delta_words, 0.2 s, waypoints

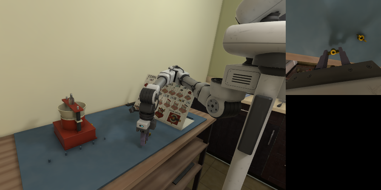R 36 411 584, 0 100 0, 38 0 92, 34. Base. Camera 1362, 2 30 95, 100 -7 0

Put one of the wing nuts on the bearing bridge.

R left 12 up 13 near 8 ccw 5 close 10 B500500500
